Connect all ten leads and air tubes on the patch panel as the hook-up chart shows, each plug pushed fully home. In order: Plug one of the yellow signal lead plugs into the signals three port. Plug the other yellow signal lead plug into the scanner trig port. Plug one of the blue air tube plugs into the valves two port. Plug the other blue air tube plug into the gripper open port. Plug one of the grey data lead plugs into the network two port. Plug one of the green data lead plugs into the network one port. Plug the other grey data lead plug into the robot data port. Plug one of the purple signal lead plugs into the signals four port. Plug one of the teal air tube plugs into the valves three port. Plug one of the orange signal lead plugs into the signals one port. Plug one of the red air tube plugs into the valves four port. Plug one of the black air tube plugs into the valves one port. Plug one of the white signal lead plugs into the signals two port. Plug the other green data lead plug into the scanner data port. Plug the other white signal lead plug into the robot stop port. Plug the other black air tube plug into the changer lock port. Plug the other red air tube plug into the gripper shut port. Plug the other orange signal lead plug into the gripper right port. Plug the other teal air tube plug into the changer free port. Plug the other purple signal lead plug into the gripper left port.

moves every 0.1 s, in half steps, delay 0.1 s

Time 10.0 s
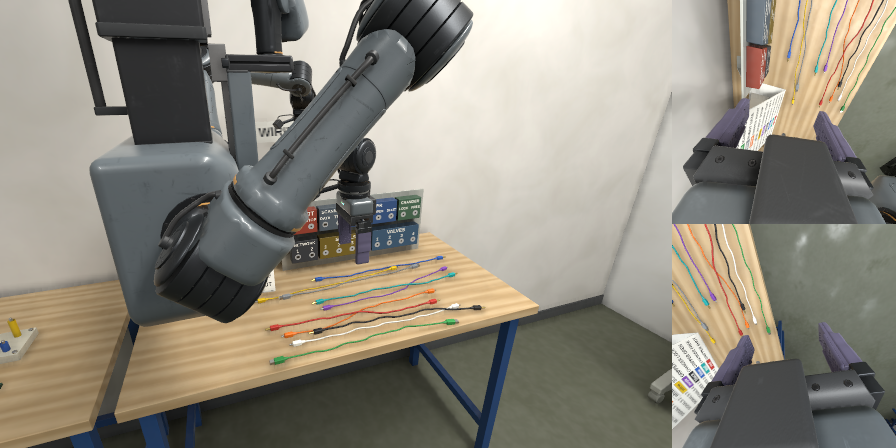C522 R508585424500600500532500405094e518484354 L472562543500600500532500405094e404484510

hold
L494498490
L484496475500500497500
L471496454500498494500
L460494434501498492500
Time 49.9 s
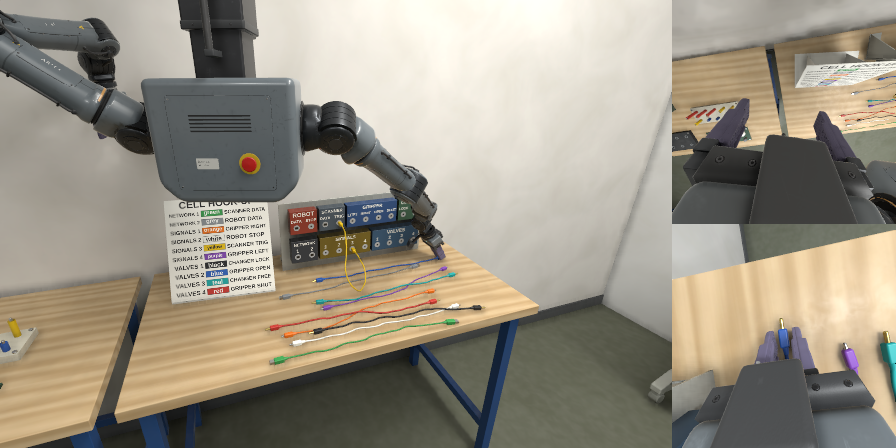C522 R613672586550585518533500406024e555572513 L329536527502599510600498499094e316470445

R500510500
R500504500
R500504500500500500476
hold
hold
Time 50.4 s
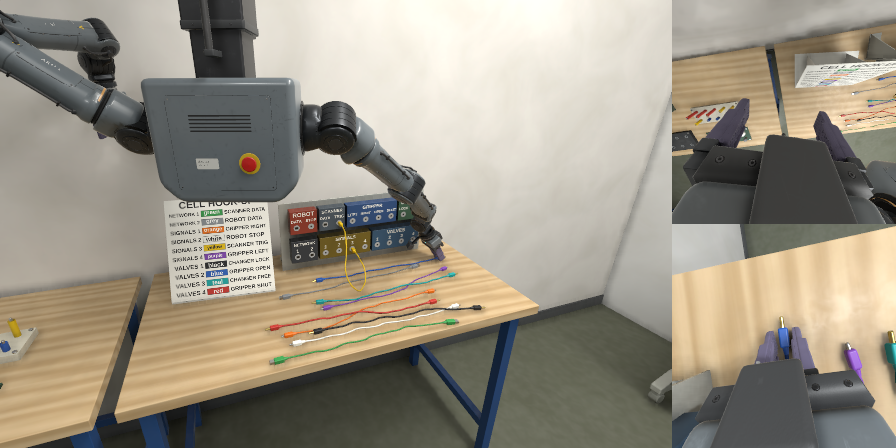C522 R613674586550585518533500406023e554573514 L328536527502599510600498499094e315471445

hold
hold
hold
hold
hold
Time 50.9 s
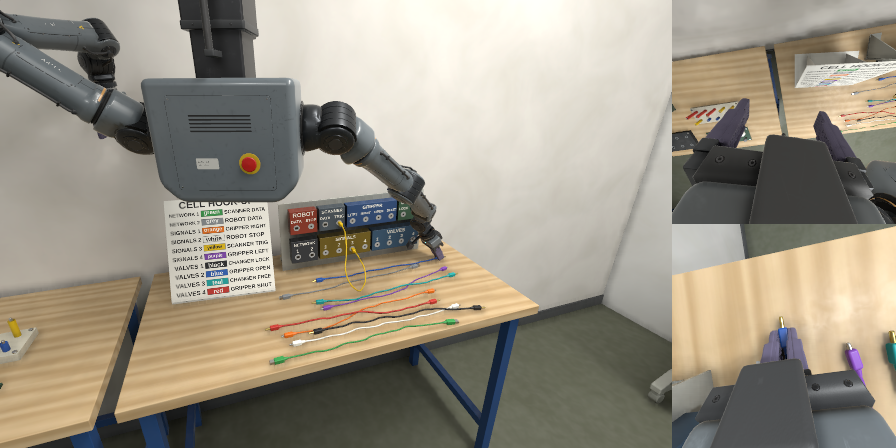C522 R613674587550585518533500406013e554573514 L328536527502599510600498499094e315471445

R499486496500494500500
R495468491500484500500
R489464483500474500500
R475470477500468500500
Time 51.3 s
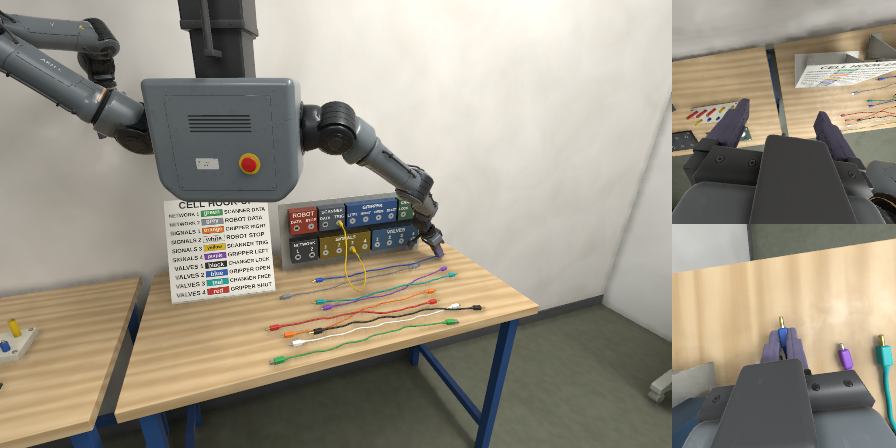C522 R612669585549585522541500409013e559571508 L329536527502599510600498499094e316471445

R464480476500464500500
R461486478501464502500
R457488484500462503500
R454486489498462501500
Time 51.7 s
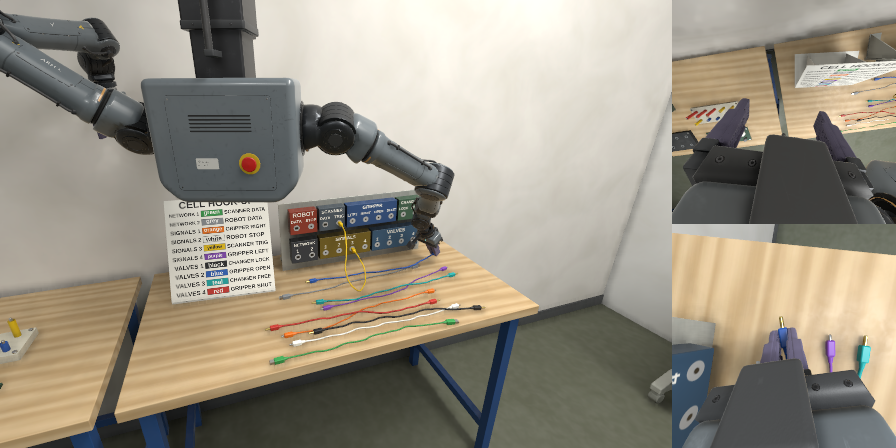C522 R604665580541585534564500423013e570564494 L328536527502599510600498499094e316471445

R453486490500464500500
R452486493500464500500
R452486493500462500500
R454486492500462500500
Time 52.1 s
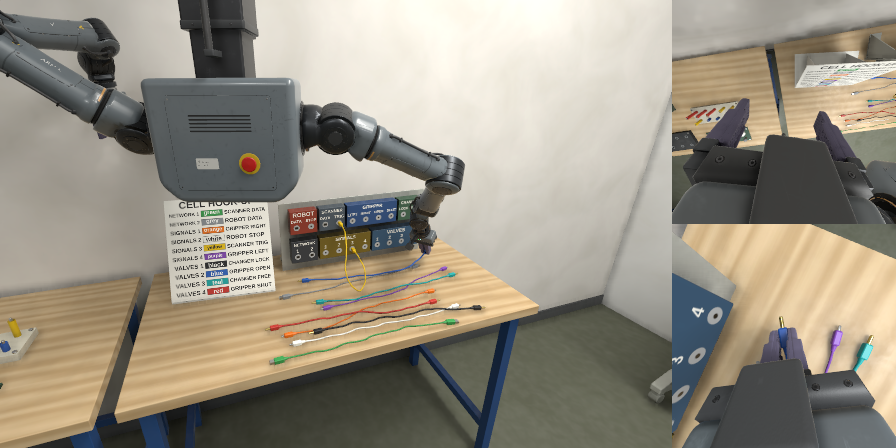C522 R593661578530585544583500445013e575557487 L328536527502599510600498499094e316471445

R454490489501462502500
R453492490500464503500
R451490492500464500500
R452490493500462500500
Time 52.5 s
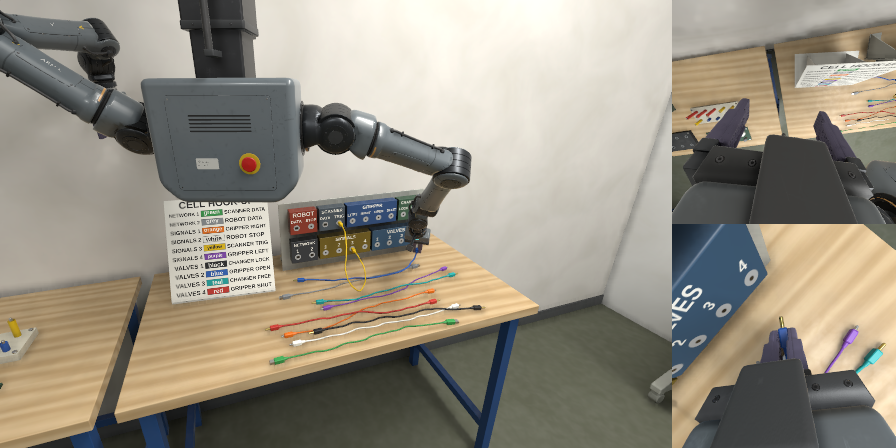C522 R583659576516585550596500470013e578551483 L328536527502599510600498499094e315471445

R452492493500462500500
R454490495500464500500
R452490496498464501500
R452490496498462501500
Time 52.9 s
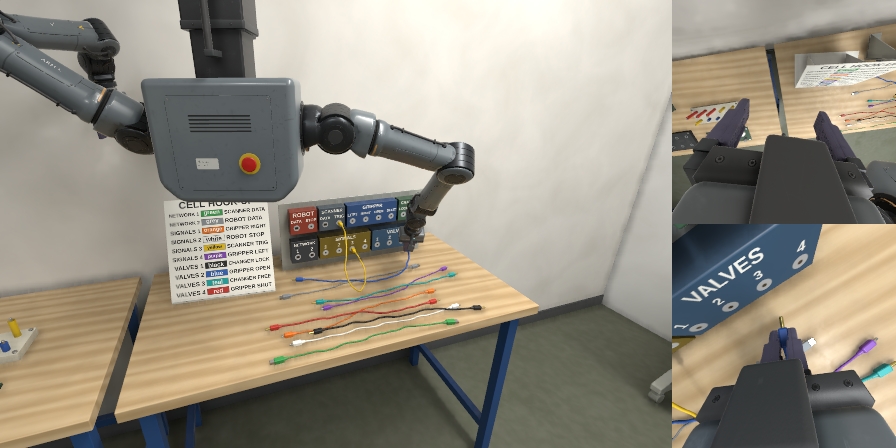C522 R572657574501585553600500499013e579548482 L328536527502599510600498499094e316471445

R456492503501464502500
R457498511501466502500e498504513
R464504523500474500500e494514521
R476506531500482500500
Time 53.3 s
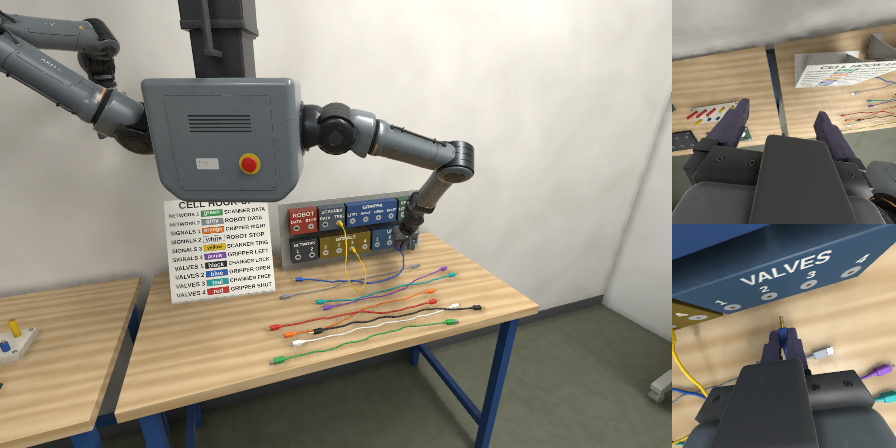C522 R562656576486585551597500526013e579547483 L328536527502599510600498499094e316471445

R488506520498490501500
R496502508500496500500
R500500503
hold
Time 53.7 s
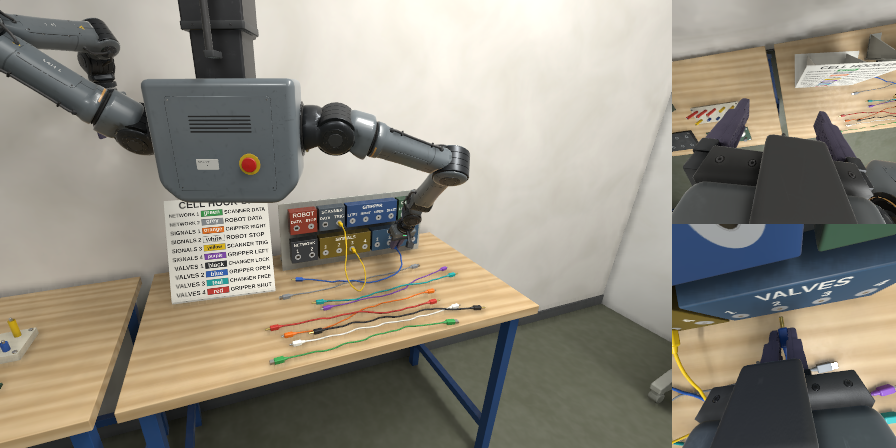C522 R560657579483585550595500532013e578550486 L328536527502599510600498499094e316471445

hold
hold
R497500505
R496500511497500500500
R496500514
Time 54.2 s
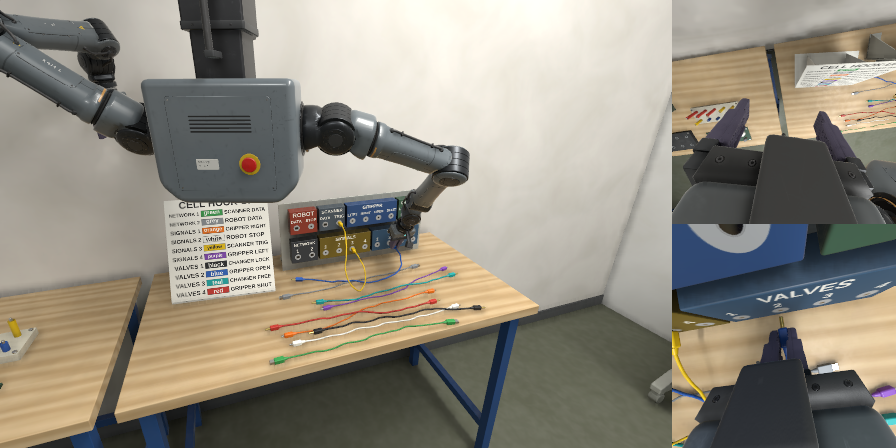C522 R559657580483585550595500532013e578551486 L328536527502599510600498499094e316471445

R496498514
R496500511
R496500511
R496500508
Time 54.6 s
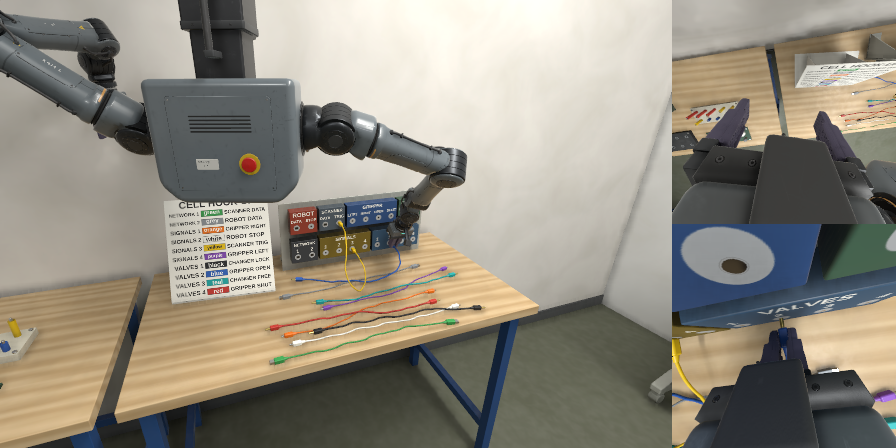C522 R559657583484586549595500532013e577552488 L328536527502599510600498499094e316471445

hold
hold
R493500514
R491500523
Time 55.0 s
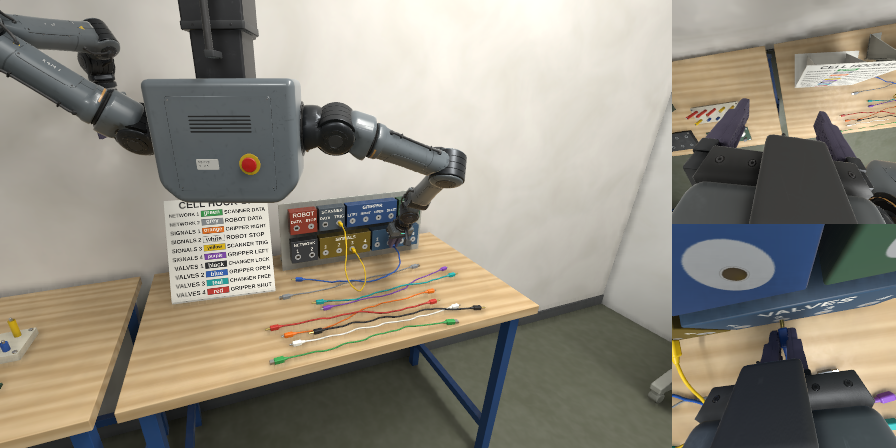C522 R559657583484586549595500532013e577553489 L329536527502599510600498499094e316471445

R489500528
R489500528
R489498528499500498500
R491498521496500498500
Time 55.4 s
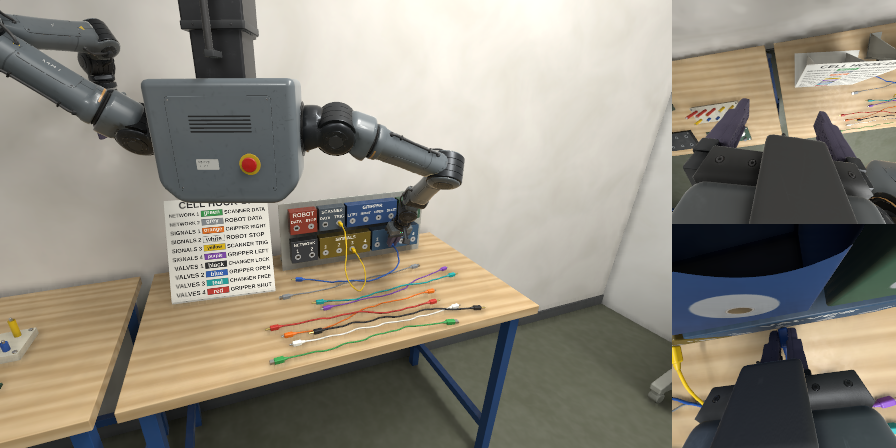C522 R558657586484586548595500532013e575554491 L329536527502599510600498499094e316471445

R493498519
R493498516
R495500507506500500500
R499500496508500504500
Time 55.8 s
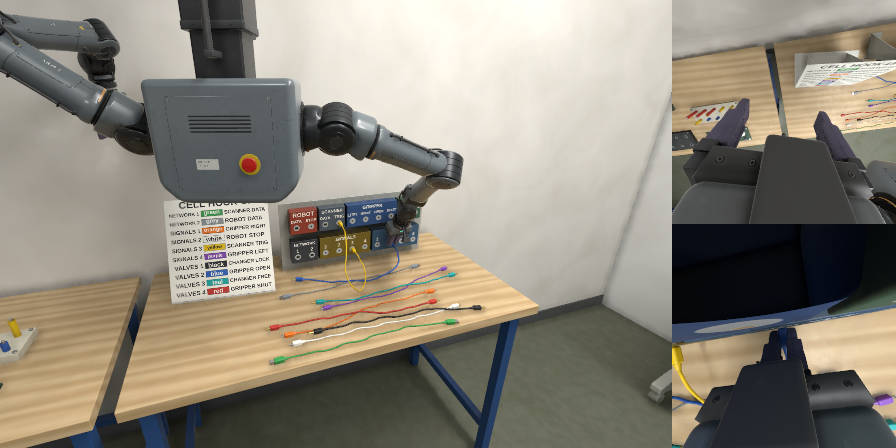C522 R558657586484587546595500532013e575554492 L329536527502599510600498499094e316471445

R499500493
hold
hold
hold
R496500508
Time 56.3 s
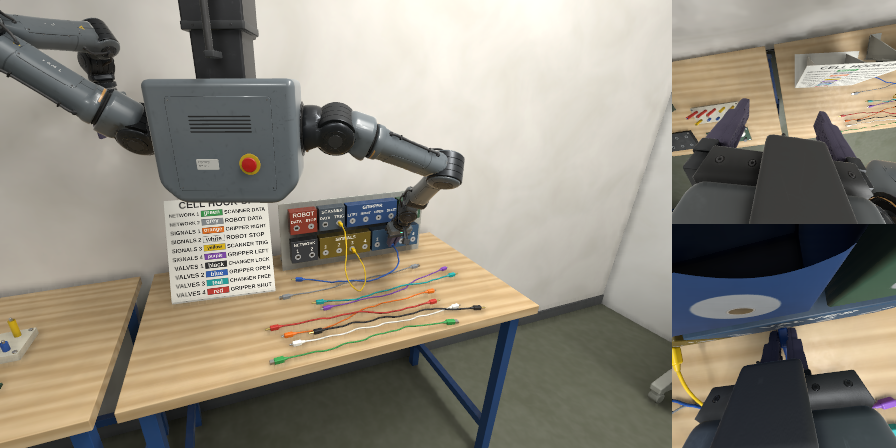C522 R558657586484586549595500532013e576554490 L328536527502599510600498500094e316471445

R493500519
R494500521499500498500
R494498518497500497500
R498500510500500500500
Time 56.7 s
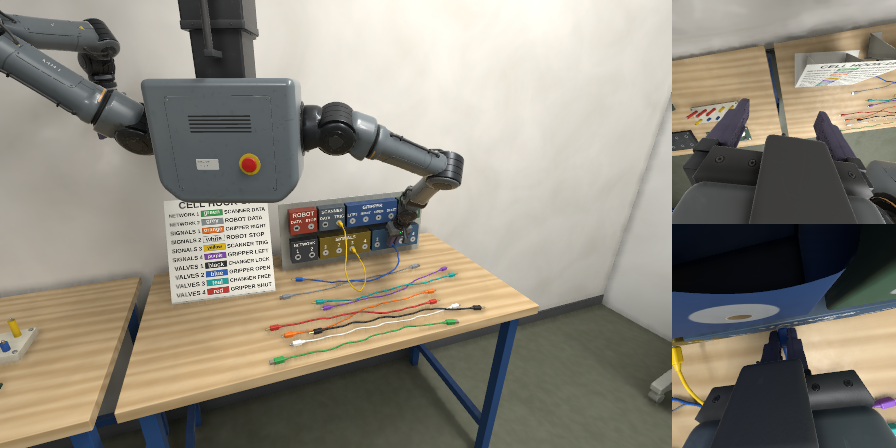C522 R558657586484586548595500532013e575555491 L329536527502599510600498499094e316471445

R500502500507500502510
R500502500
hold
hold
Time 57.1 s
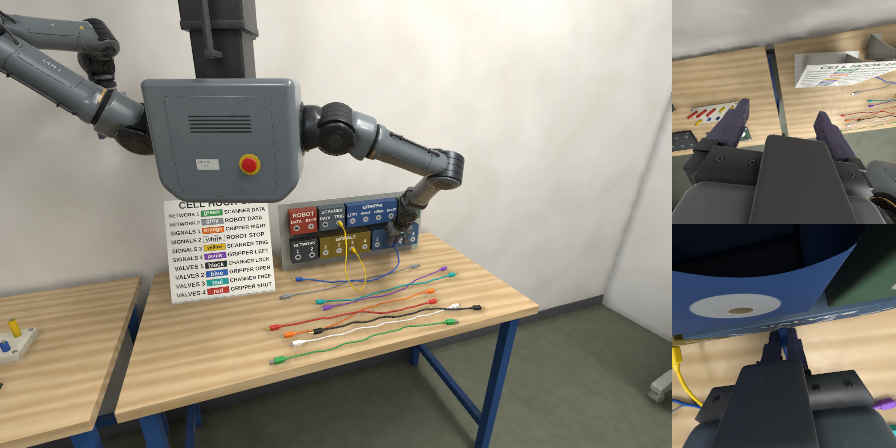C522 R558657586483585549595500532013e576554490 L328536527502599510600498500094e316471445

hold
hold
R500498497
R504482489
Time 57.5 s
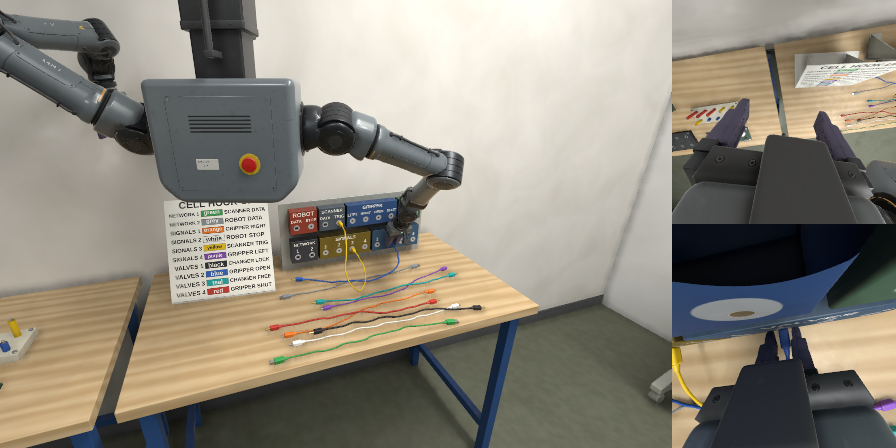C522 R558657586483585549595500532023e576554490 L328536527502599510600498500094e316471445

R505462478500498500500
R494440465500488500500
R476424460500478500500
R458420460500474500500
